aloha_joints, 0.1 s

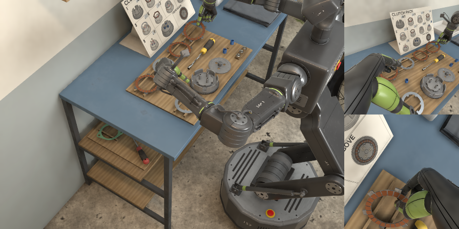R joints 68 27 -57 59 56 -92 116, 632 -222 64, 12 57 -81, 4 -82 -57, 0, tips 15 40 123, 16 55 124, 6 44 68, -10 41 61, -22 40 55. L joints -17 103 19 101 145 -55 -4, 425 305 282, -21 -61 -77, -94 33 -1, 96, tips 15 12 123, 21 -106 124, 4 -106 125, -13 -107 122, -28 -104 102. Torso joints 392. Base. Camera -169 1276 1434, 34 -53 -78, -84 -55 1
[-0.289, 1.804, 0.334, 1.769, 2.538, -0.960, -0.078, 1.00, 0.015, 0.012, 0.123, 0.021, -0.106, 0.124, 0.004, -0.106, 0.125, -0.013, -0.107, 0.122, -0.028, -0.104, 0.102, 1.185, 0.471, -0.990, 1.023, 0.981, -1.610, 2.017, 0.00, 0.015, 0.040, 0.123, 0.016, 0.055, 0.124, 0.006, 0.044, 0.068, -0.010, 0.041, 0.061, -0.022, 0.040, 0.055, 0.392, 0.000, 0.000, 0.000]

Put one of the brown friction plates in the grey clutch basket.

[-0.288, 1.803, 0.334, 1.769, 2.538, -0.960, -0.078, 1.00, 0.015, 0.012, 0.123, 0.021, -0.106, 0.124, 0.004, -0.106, 0.125, -0.013, -0.107, 0.122, -0.028, -0.104, 0.102, 1.232, 0.421, -0.953, 0.847, 1.067, -1.645, 1.876, 0.02, 0.015, 0.035, 0.124, 0.016, 0.059, 0.125, 0.006, 0.044, 0.070, -0.010, 0.042, 0.065, -0.021, 0.039, 0.060, 0.392, 0.000, 0.000, 0.000]
